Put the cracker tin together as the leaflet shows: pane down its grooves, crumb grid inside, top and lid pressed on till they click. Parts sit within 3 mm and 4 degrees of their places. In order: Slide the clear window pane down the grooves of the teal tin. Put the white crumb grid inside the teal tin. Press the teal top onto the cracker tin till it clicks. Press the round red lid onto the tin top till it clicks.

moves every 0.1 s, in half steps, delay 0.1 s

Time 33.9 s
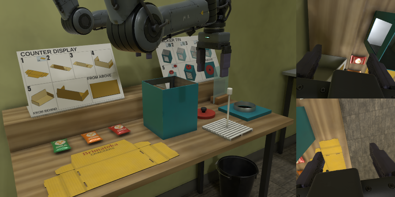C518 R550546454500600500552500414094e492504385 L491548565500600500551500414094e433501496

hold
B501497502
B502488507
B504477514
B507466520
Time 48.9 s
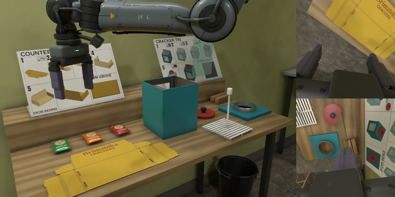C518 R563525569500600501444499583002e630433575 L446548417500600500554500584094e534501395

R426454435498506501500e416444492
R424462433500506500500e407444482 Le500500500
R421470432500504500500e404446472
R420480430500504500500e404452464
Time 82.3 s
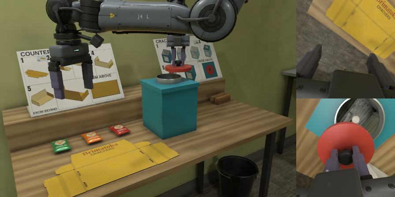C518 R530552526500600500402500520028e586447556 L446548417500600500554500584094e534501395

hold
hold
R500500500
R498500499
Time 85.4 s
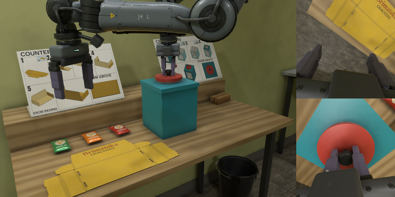C518 R519560518500600500402500520028e576454543 L446548417500600500554500584094e534501395

hold
R500500500500500500500
hold
hold
hold
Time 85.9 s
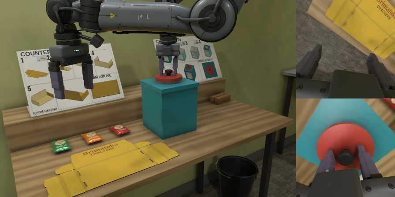C518 R519560518500600500402500520048e576453543 L446548417500600500554500584094e534501395

hold
hold
R502500499
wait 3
R500492500
R500480500
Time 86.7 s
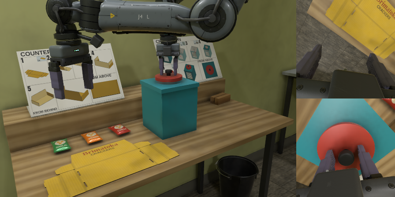C518 R519559518500600500402500519048e577453544 L446548417500600500554500584094e534501395

R501460502e500472515
R504444501
R514434506
R529432512500500500540
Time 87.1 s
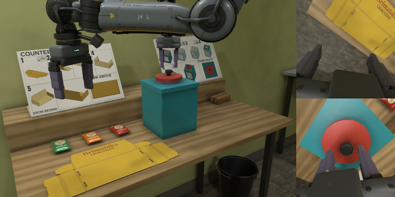C518 R520550518500600500402500520048e577448547 L446548417500600500554500584094e534501395

R543446516500500500540
R547462517499500498540
R538476514499500498540
R521486508500500500537
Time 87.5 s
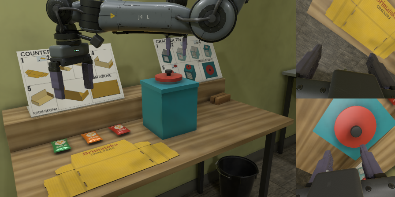C518 R529538522500600500402500520071e586441557 L446548417500600500554500584094e534501395

R509494503
hold
hold
hold
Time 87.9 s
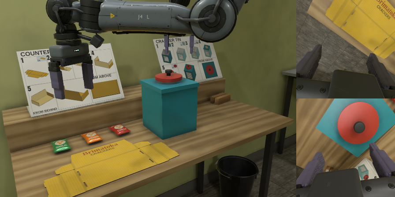C518 R530538522500600500402500520093e587441558 L446548417500600500554500584094e534501395

hold
hold
hold
hold
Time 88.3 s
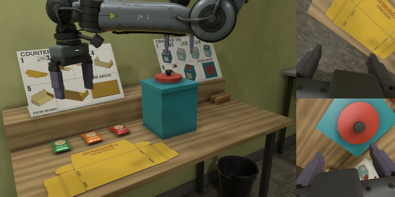C518 R530538522500600500402500520093e587441558 L446548417500600500554500584094e534501395

hold
hold
hold
hold
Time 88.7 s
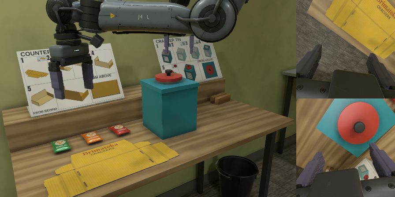C518 R530538522500600500402500520093e587441558 L446548417500600500554500584094e534501395

done
